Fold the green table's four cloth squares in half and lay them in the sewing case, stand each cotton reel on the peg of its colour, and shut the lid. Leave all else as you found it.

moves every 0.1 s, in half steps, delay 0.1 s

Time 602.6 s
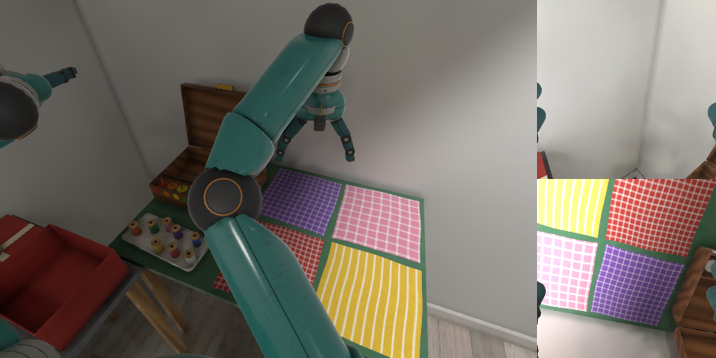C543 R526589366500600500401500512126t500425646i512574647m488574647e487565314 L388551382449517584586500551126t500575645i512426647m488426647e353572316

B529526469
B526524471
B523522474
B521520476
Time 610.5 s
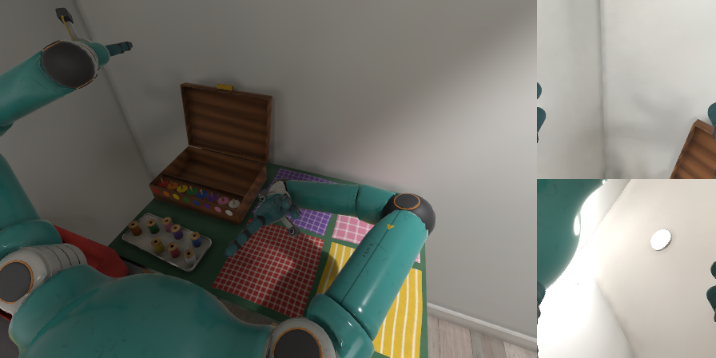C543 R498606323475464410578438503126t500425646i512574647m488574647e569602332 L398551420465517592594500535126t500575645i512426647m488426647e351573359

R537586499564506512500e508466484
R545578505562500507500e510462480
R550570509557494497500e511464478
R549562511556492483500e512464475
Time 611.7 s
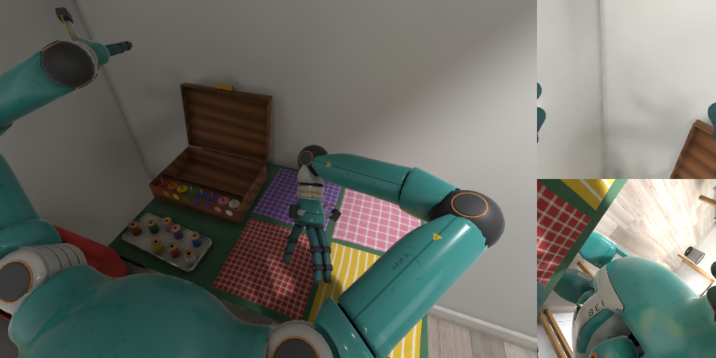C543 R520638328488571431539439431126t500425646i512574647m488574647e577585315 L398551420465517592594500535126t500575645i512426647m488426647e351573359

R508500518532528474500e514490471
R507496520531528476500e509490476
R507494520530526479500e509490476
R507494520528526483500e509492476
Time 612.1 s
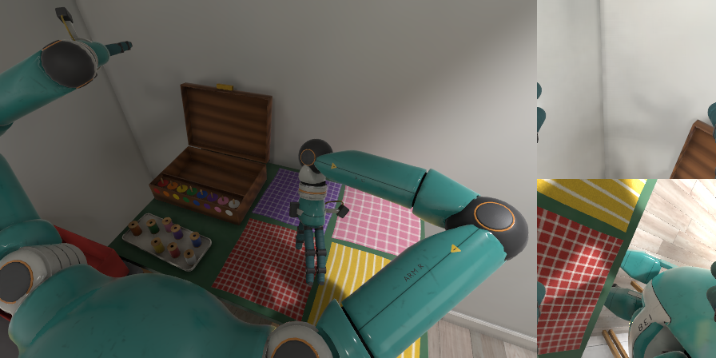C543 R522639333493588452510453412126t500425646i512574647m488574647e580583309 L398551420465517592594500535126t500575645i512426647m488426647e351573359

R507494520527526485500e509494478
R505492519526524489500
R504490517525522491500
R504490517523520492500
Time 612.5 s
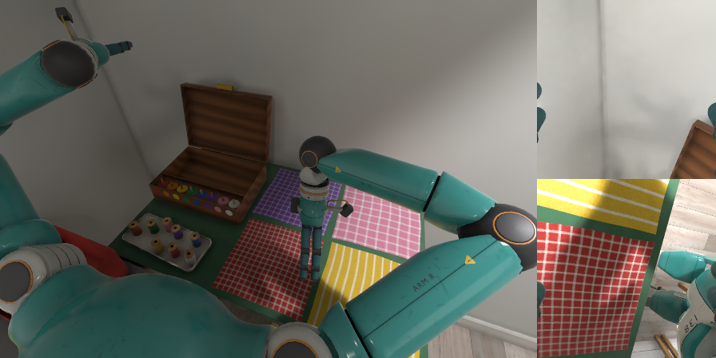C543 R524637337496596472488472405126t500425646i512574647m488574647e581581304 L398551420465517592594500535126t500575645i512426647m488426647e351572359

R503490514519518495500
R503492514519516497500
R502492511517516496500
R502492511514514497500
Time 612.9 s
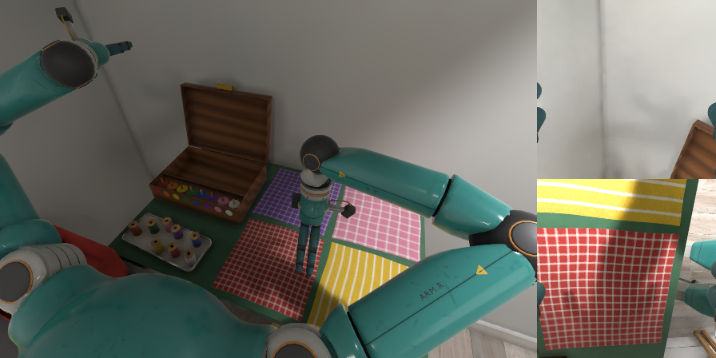C543 R524635341498599488473488404126t500425646i512574647m488574647e582580300 L398551420465517592594500535126t500575645i512426647m488426647e351572359

R501492509511510498500
R502494507509508499500e504506495
R502494505507508498500
R503496503504506500500
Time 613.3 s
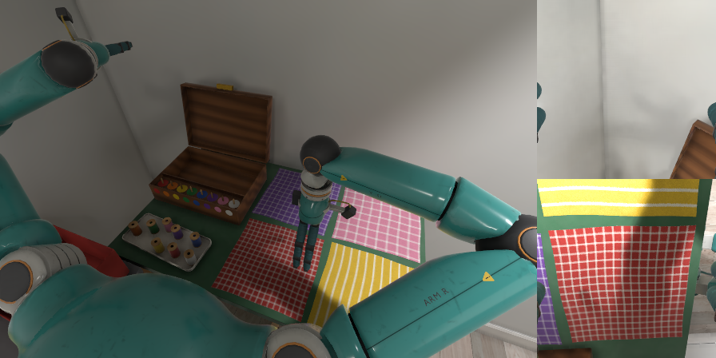C543 R525634343500600497465497406126t500425646i512574647m488574647e583579299 L398551420465517592594500535126t500575645i512426647m488426647e351573359

R501498503504502500500
hold
hold
L507518498499498497500
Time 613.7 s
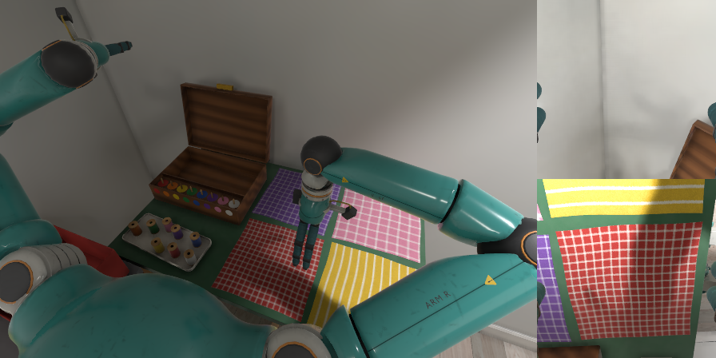C543 R525633344500600500462500407126t500425646i512574647m488574647e583580298 L398551420465517592594500535126t500575645i512426647m488426647e351573359

L517536494496496494500
L529556492493494491500e515492510
R500500500 L534570490492492488500e519478501
L535578488492490488500e521468495
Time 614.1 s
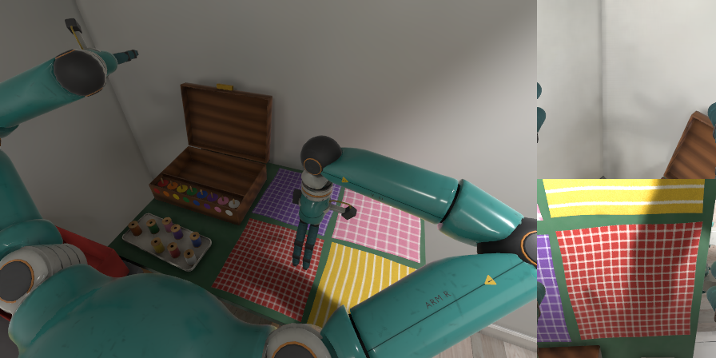C543 R525633344500600500462500407126t500425646i512574647m488574647e583580298 L402558419464521591593498537126t500575645i512426647m488426647e353572361

L536580486490490487500e527466498
L537580489490490487500e533470504
L537580489490490487500e537478510
R500500500 L537578489490490487500e540486518
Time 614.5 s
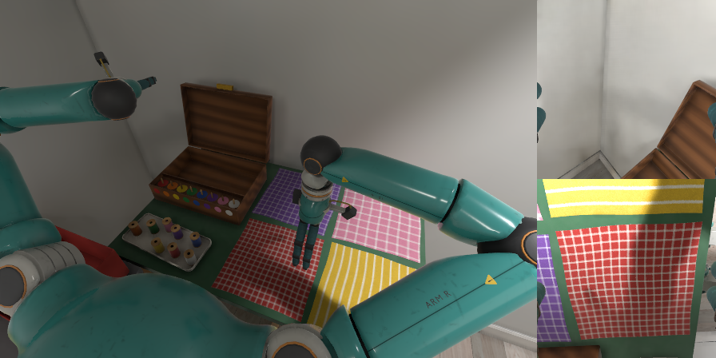C543 R525633344500600500462500407126t500425646i512574647m488574647e583580298 L409576416460531586589492545126t500575645i512426647m488426647e359565361

L537574489489490485500e540490520
L530556488486488482500e537490516
L524536488483486478500e530492512
L522524487483484476500e524494509
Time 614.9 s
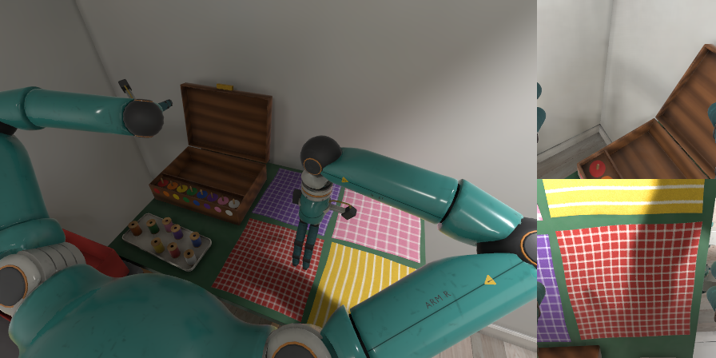C543 R525633344500600500463500407126t500425646i512574647m488574647e583580298 L417591413456542580584487553126t500575645i512426647m488426647e368563364

L522522487483484476500e522496509
L520522488481482477500e520498508
L520522488481482477500
L520522488483484476500
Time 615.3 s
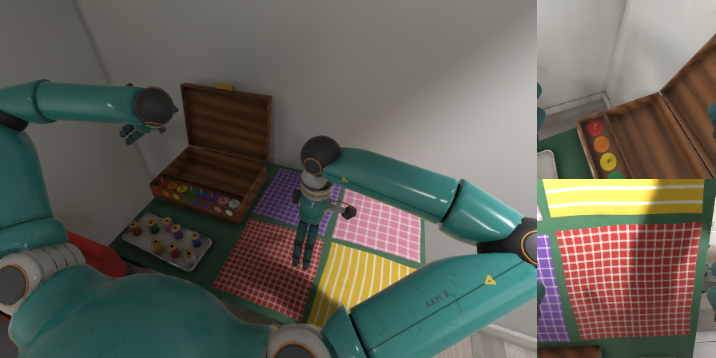C543 R525633344500600500463500407126t500425646i512574647m488574647e583580298 L421597410456559567573481565126t500575645i512426647m488426647e373562366

L520522486483484476500
L520522486483482476500
L520522488483482476500
L520524488483484476500
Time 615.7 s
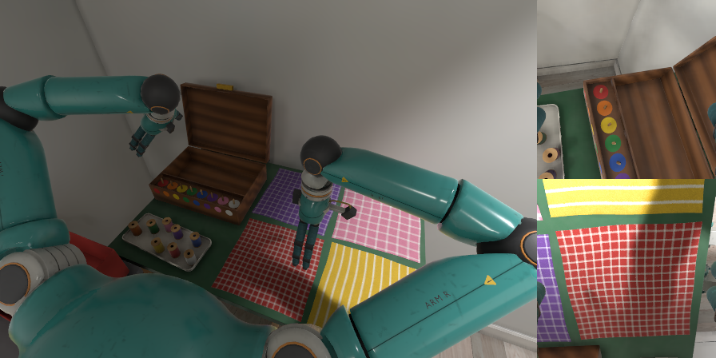C543 R525633344500600500463500407126t500425646i512574647m488574647e583580298 L426602407459575553560478577126t500575645i512426647m488426647e375563368

L520524488481484477500
L518524488481484477500
L518522488483484478500
L514518491488486480500
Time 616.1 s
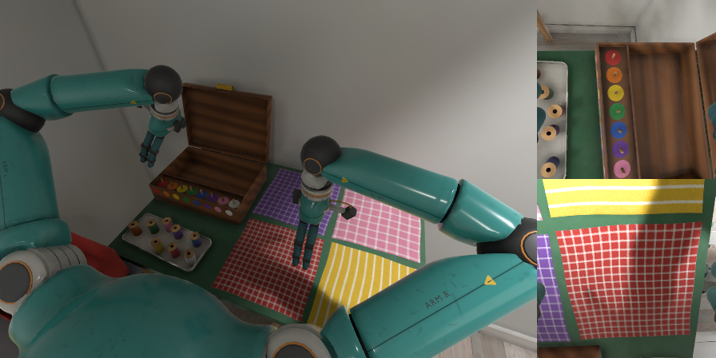C543 R525633344500600500463500407126t500425646i512574647m488574647e583580298 L430608404467587537546481586126t500575645i512426647m488426647e376565370

L511514494491490486500
hold
hold
L500500500500500500500
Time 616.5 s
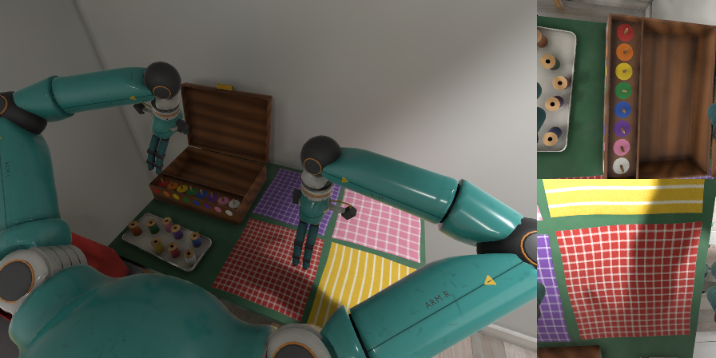C543 R525633344500600500463500407126t500425646i512574647m488574647e583580298 L433611402474592528537483591126t500575645i512426647m488426647e375566371

hold
L501500498
L510506491498500499500e505494498
L523512479495500496500e511492500
L539520466492500493500
L549528457491502490500
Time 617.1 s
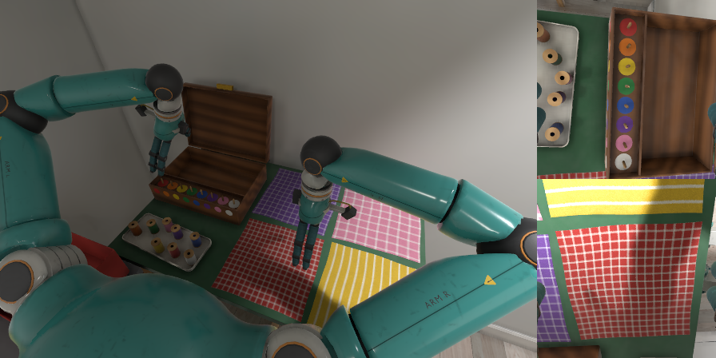C543 R525633344500600500462500407126t500425646i512574647m488574647e583580298 L435612400476593527537484591126t500575645i512426647m488426647e377565371

L552532454489502489500
L553530452488500491500
L555528453488500491500
L555530453487502489500
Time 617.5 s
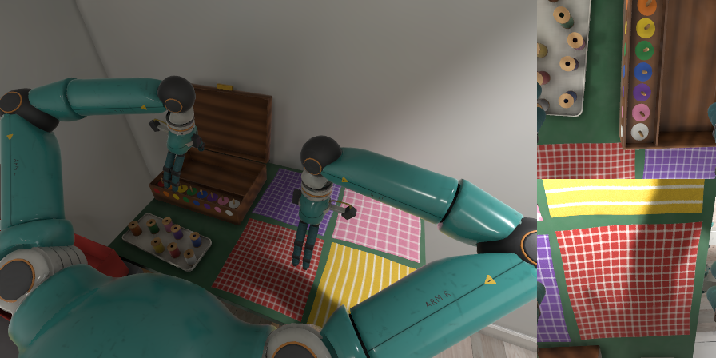C543 R525633344500600500463500407126t500425646i512574647m488574647e583580298 L446618390482596520537488592126t500575645i512426647m488426647e382566373

L552530454487502489500e529500507
L552530454489502489500
L555528453489502489500
L555530453489500489500
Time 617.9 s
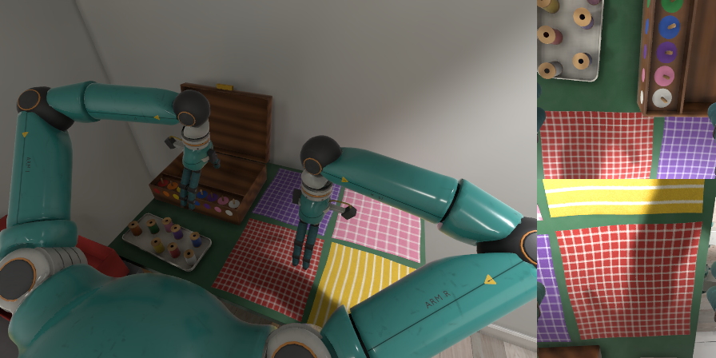C543 R525633344500600500463500407126t500425646i512574647m488574647e583580298 L460625378491599510537494593126t500575645i512426647m488426647e392566376

L554530455489500489500
L552528456489502489500
L542524463490502492500
L530518473492500493500
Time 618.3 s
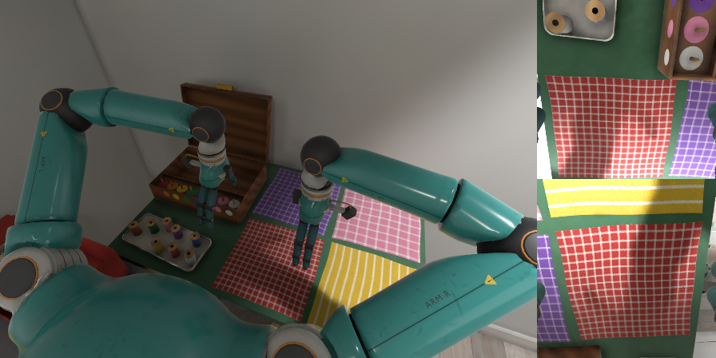C543 R525633344500600500463500407126t500425646i512574647m488574647e583580298 L470631369497600504537498593126t500575645i512426647m488426647e398568377

L516508487
hold
L500500500
hold
Rt500504500i500496500m500496500 Lt500496500i500504500m500504500
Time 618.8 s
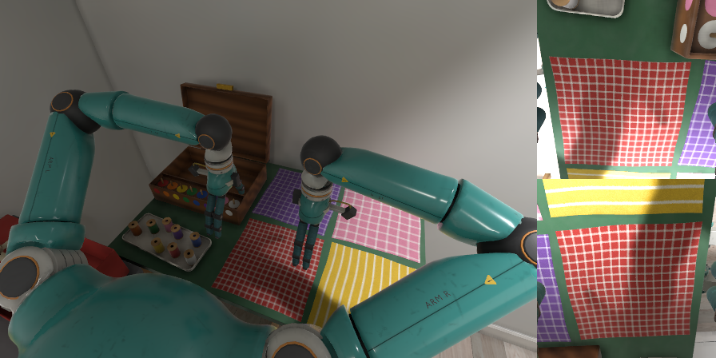C543 R525633344500600500463500407126t500425646i512574647m488574647e583580298 L474633365500600500537500593126t500575645i512426647m488426647e401569378

R500506500t500512500i500488500m500488500 L500506500t500488500i500512500m500512500
R500514500 L503512499t500488500i500512500m500512500
R500522500t500510499i500490499m500490499 L503522497t500490500i500511500m500511500e506502500
R498526499t500507500i500489500m500489500 L503528497t500493500i500511500m500511500
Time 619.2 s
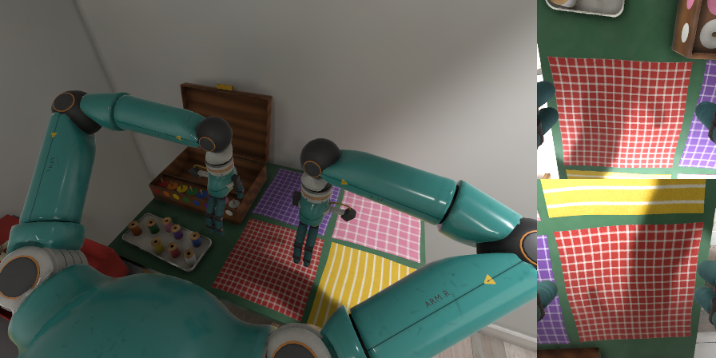C543 R525635344500600500463500407109t500436646i512562647m488562647e583580298 L474635365500600500537500593109t500564646i512438647m488438647e401570379

R498528499t500506500i500489500m500489500 L503530497t500494500i500511500m500511500
R498530499t500506500i500488500m500488500 L504530495t500495500i500511500m500511500
R500530500t500506500i500489500m500489500 L503530497t500494500i500511500m500511500
R501530498t500507500i500488500m500488500 L505528498t500493500i500511500m500511500
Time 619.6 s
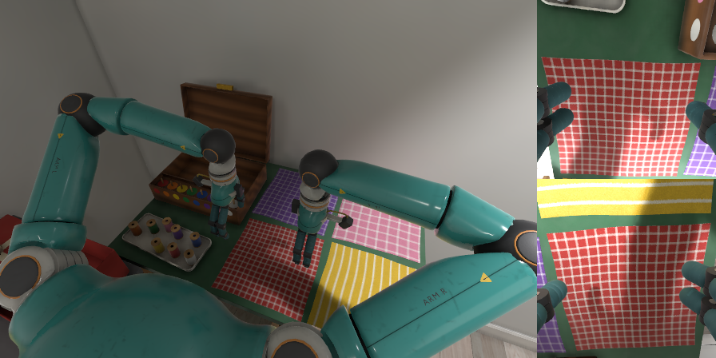C543 R525642344500600500463500407088t500444646i512549647m488549647e584582299 L475642364500600500537500593089t500556646i512450647m488450647e403572379

R500530500t500508500i500488500m500488500 L505528498t500492500i500511500m500511500
R498530499t500509500i500490500m500490500 L504530495t500491500i500510500m500510500
R498528499t500509500i500495500m500495500 L504530495t500491500i500505500m500505500
R500528500t500509500i500497500m500497500 L503530497t500491500i500504500m500504500
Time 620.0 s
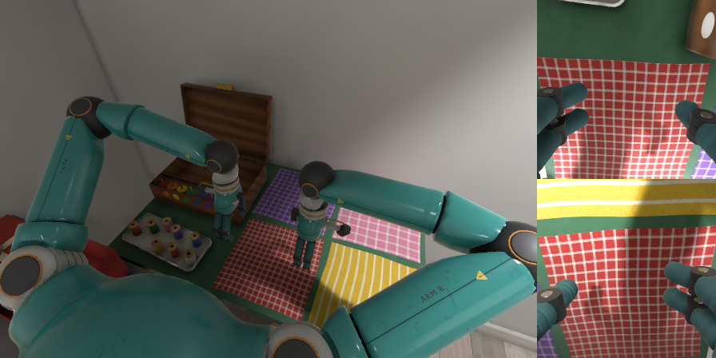C543 R524648344500600500463500407066t500453646i512536647m488536647e584585300 L476648363500600500537500593067t500547646i512463647m488463647e405574381

R500530500t500509500 L505530498t500491500
R498530499t500502500i500496500m500496500 L506530496t500499499i500503499m500503499
R499530497t500509499i500491499m500491499 L504528495t500491498i500509498m500509498
R501530498t500503500i500498500m500498500e498504506 L503528497500502500500t500497500i500502500m500502500
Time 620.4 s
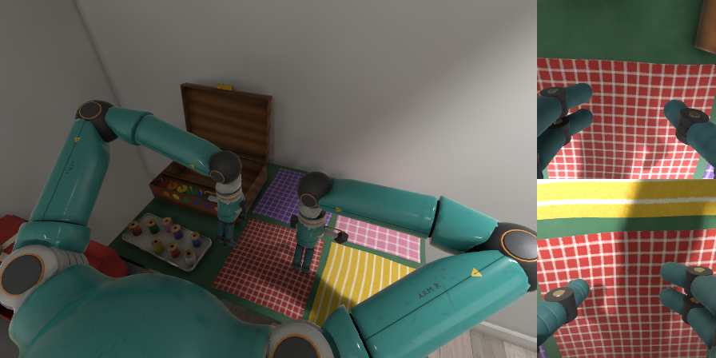C543 R524654344500600500463500407055t500461646i512534647m488534647e585587301 L477654362500600500537500593056t500539646i512466646m488466646e408577382

R500530500i500502500m500502500 L503530497t500490499i500506500m500506500
R500528500 L505530498t500500501i500496501m500496501
R498530499 L506530496e514508501
R498530499 L506530496
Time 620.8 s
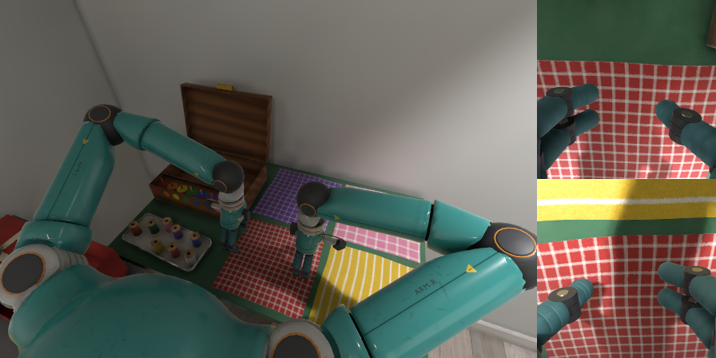C543 R524661343500600500463500407051t500465646i512533647m488533647e585589302 L478661361500600500538500592047t500533645i512469646m488469646e410580383

R500530500 L503528497t500502500
R500526500 L503528497
R501522498 L503524497
R498516499 L503516497
